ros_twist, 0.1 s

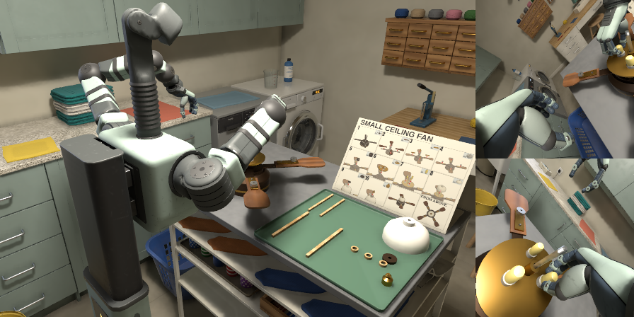R 558 109 161, -5 0 -100, -5 100 0, 12, tips 12 27 105, 20 50 106, 5 52 105, -8 37 47. L 426 332 282, 0 0 -100, -99 -17 0, 48, tips 13 -9 104, 17 -70 106, 4 -70 105, -10 -71 103. Base. Camera -389 -785 712, 63 65 -42, 71 -70 -1

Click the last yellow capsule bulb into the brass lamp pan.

right_twist: {linear: {x: 0.000, y: 0.000, z: 0.000}, angular: {x: 0.00, y: 0.00, z: 0.00}}
right_gripper: {position: 0.013}
right_thumb: {thumb_x: 0.000, thumb_y: 0.000, thumb_z: 0.000}
right_index: {index_x: 0.000, index_y: 0.000, index_z: 0.000}
right_middle: {middle_x: 0.000, middle_y: 0.000, middle_z: 0.000}
right_ring: {ring_x: 0.000, ring_y: 0.000, ring_z: 0.000}
left_twist: {linear: {x: 0.000, y: 0.000, z: 0.000}, angular: {x: 0.00, y: 0.00, z: 0.00}}
left_gripper: {position: 0.048}
left_thumb: {thumb_x: 0.000, thumb_y: 0.000, thumb_z: 0.000}
left_index: {index_x: 0.000, index_y: 0.000, index_z: 0.000}
left_middle: {middle_x: 0.000, middle_y: 0.000, middle_z: 0.000}
left_ring: {ring_x: 0.000, ring_y: 0.000, ring_z: 0.000}
cmd_vel: {linear: {x: 0.000, y: 0.000}, angular: {z: 0.00}}
